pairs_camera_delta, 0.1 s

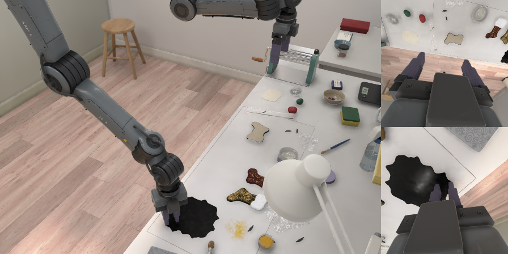R -59 276 1082, 1 78 62, -94 22 -26, 22. L 317 -260 1264, 1 78 62, -49 54 -68, 94. Base. Camera 909, -1 -78 -62

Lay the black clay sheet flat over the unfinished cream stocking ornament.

R: position x=+0 y=+8 z=+6 rotation rx=+0.0 ry=+0.1 rz=+0.0 | L: position x=+0 y=+0 z=+0 | base forward=+0 left=+0 turn_left=+0.0
